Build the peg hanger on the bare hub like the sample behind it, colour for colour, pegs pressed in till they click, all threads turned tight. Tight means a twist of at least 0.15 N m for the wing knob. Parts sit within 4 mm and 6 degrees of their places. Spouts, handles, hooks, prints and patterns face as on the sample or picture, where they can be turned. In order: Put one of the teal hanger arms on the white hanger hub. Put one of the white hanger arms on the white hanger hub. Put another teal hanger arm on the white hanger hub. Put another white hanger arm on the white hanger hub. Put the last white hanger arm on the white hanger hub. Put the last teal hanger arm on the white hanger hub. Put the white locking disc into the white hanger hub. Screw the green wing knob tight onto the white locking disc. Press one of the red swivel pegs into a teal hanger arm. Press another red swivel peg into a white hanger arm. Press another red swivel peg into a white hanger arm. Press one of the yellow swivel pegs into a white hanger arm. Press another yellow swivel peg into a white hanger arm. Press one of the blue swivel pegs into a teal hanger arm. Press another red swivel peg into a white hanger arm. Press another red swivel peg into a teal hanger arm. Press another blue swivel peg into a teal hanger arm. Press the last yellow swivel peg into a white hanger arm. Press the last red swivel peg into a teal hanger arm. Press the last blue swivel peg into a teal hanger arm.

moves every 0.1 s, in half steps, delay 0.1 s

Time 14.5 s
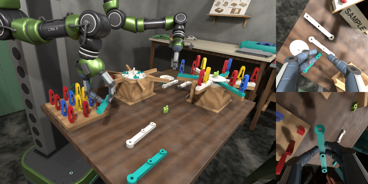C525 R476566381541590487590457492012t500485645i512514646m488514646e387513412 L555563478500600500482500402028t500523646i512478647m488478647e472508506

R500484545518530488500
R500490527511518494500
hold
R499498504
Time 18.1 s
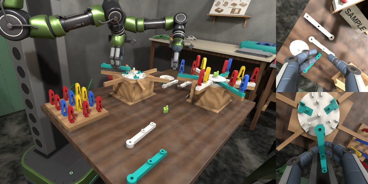C525 R480556446498600495473494404012t500485645i512514646m488514646e394513412 L555563478500600500482500402028t500523646i512478647m488478647e472508506

hold
hold
R497506497
R497514495498500502500
R495522495
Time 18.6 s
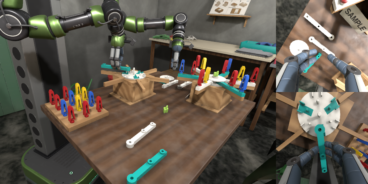C525 R480556446499600495473495404012t500485645i512514646m488514646e393513412 L555563478500600500482500402028t500523646i512478647m488478647e472508506

R497524497
R498518498
R498510498
hold
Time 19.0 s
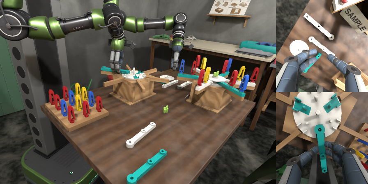C525 R480560445498600494473494404012t500485645i512514646m488514646e393513412 L555563478500600500482500402028t500523646i512478647m488478647e472508506

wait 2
R498498498t500505499i500496499m500496499
Rt500501500i500499500m500499500
Rt500499500i500502500m500502500
R498498500t500497500i500503500m500503500
Rt500496500i500504500m500504500
R498494500t500494500i500506500m500506500
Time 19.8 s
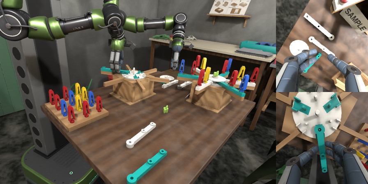C525 R480560445498600494473494404017t500483645i512516647m488516647e393513412 L555563478500600500482500402028t500523646i512478647m488478647e472508506

R498476498
R499454494500498500500
R507434474500490500500
R515428448500480500500t500499500i500501500
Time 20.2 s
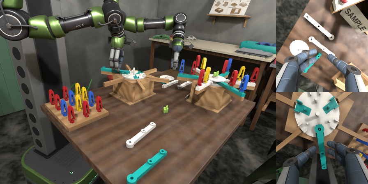C525 R480556445498600494473494404027t500478645i512521647m488522647e393513412 L555563478500600500482500402028t500523646i512478647m488478647e472508506

R524450415500466500500
R533484388500456500500
R537518373500450500500
R538540367500448500500
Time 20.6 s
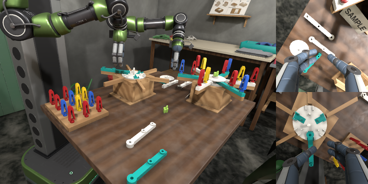C525 R484549432499600494491494401028t500477645i512522647m488522647e398513412 L555563478500600500482500402028t500523646i512478647m488478647e472508506

R538552367500446498500
R537556369499448494500
R534554376497450486500
R531552382493452479500
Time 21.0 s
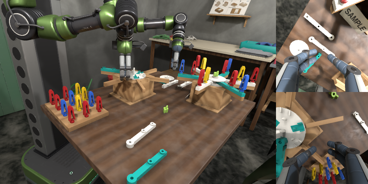C525 R491557412502600494518494402028t500477645i512522647m488522647e407512409 L555563478500600500482500402028t500523646i512478647m488478647e472508506

R529552383490452475500
R531554382487452478500
R534556378484450485500
R537558373484450493500
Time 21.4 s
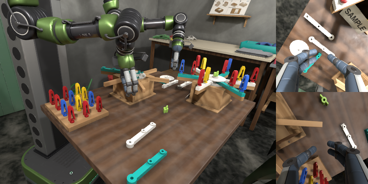C525 R496566393515599492541486410028t500477645i512522647m488522647e411511406 L555563478500600500482500402028t500523646i512478647m488478647e472508506

R539556372488450503500
R538554375492450512500
R535548388500456520500
R528538406506462525500
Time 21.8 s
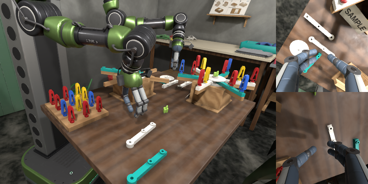C525 R503575373516598491564482425028t500477645i512522647m488522647e423506399 L555563478500600500482500402028t500523646i512478647m488478647e472508506

R520528426507470523500
R513520446506476517500
R505512468
hold
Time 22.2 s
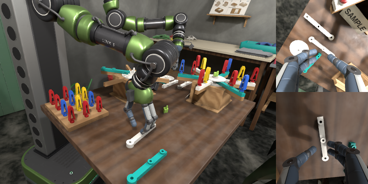C525 R506580362506600496577493436028t500477645i512522647m488522647e441495388 L555563478500600500482500402028t500523646i512478647m488478647e472508506

R499500494
hold
hold
hold
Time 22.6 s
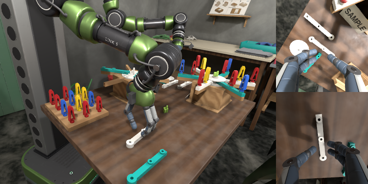C525 R507581360505600496578494438028t500477645i512522647m488522647e445491386 L555563478500600500482500402028t500523646i512478647m488478647e472508506

R498510498
R498522498500500502500
R498528498
R498526500
R496518501
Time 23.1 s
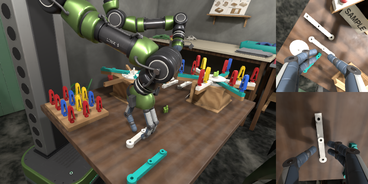C525 R507583360504600497578495438028t500477645i512522647m488522647e448488384 L555563478500600500482500402028t500523646i512478647m488478647e472508506

hold
hold
hold
hold
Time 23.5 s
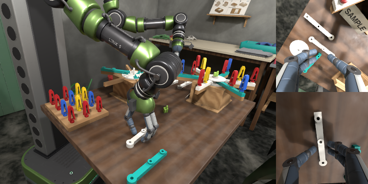C525 R507586360504600497578495438028t500477645i512522647m488522647e451485383 L555563478500600500482500402028t500523646i512478647m488478647e472508506

hold
hold
hold
R495496503
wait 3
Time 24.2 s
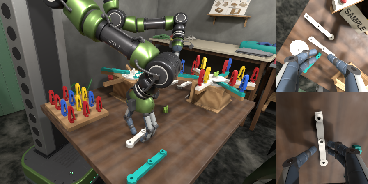C525 R506586360504600497578495438028t500477645i512522647m488522647e450486383 L555563478500600500482500402028t500523646i512478647m488478647e472508506

hold
Rt500504500i500496500m500496500
R498500500t500505500i500495500m500495500
Ri500495500m500495500
Rt500505500i500495500m500495500
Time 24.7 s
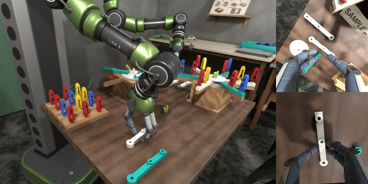C525 R506586360504600497578495438021t500481645i512518647m488518647e450486383 L555563478500600500482500402028t500523646i512478647m488478647e472508506

Rt500505500i500495500m500495500
Rt500505500i500495500m500495500
Rt500499500i500494500m500498500
R496494501t500504499i500497499m500497499
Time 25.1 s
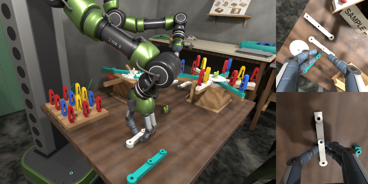C525 R507586360504600497578495438014t500484646i512514647m488514647e451485383 L555563478500600500482500402028t500523646i512478647m488478647e472508506

R496476501500500498500t500508496i500495497m500494497
R495454503497498497500t500512495i500493497m500492497
R493438508493492487500i500493497
R489432515489486478500i500492497m500492497
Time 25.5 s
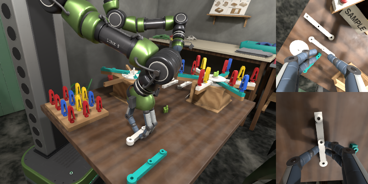C525 R507583360505600496578494438012t500485645i512514647m488514647e447489384 L555563478500600500482500402028t500523646i512478647m488478647e472508506

R486440520485480469500
R485450524482474465500
R484462530481466469500
R485470534483458477500
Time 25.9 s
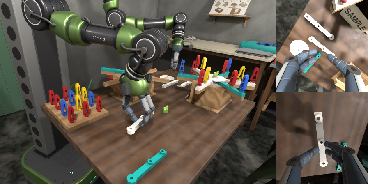C525 R505574363521597490582477448012t500485645i512514647m488514647e432502393 L554563478500600500482500402028t500523646i512478647m488478647e472508506

R484476538482452483500
R484480538483450489500
R484482540484448493500
R484482540485448497500
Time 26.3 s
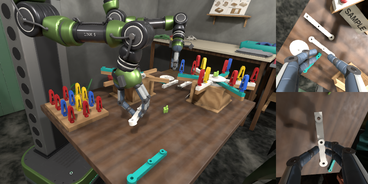C525 R504570368532594488590465472012t500485645i512514647m488514647e421507400 L555563478500600500482500402028t500523646i512478647m488478647e472508506

R485482542485448499500
R485484542486448503500
R485482542486448503500
R485484542487448505500
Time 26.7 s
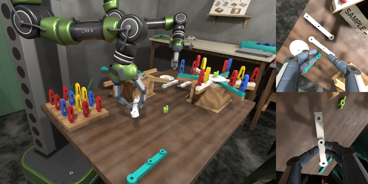C525 R502567375536593490593464501012t500485645i512514647m488514647e415510404 L555563478500600500482500402028t500523646i512478647m488478647e472508506

R484482540487448507500
R484482540488448509500
R484482540488448511500
R486482538490450510500
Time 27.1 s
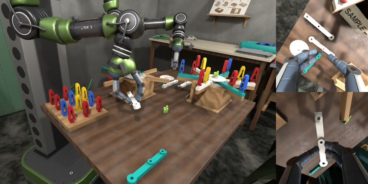C525 R500565381535594494590469530012t500485645i512514647m488514647e411511407 L555563478500600500482500402028t500523646i512478647m488478647e472508506

R490488529493464508500
hold
hold
hold
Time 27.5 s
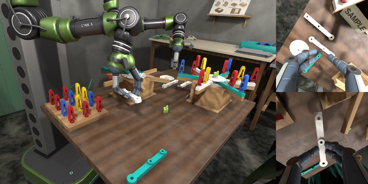C525 R498563386532595496584474547012t500485645i512514647m488514647e410511408 L555563478500600500482500402028t500523646i512478647m488478647e472508506

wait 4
R500500498
hold
hold
hold
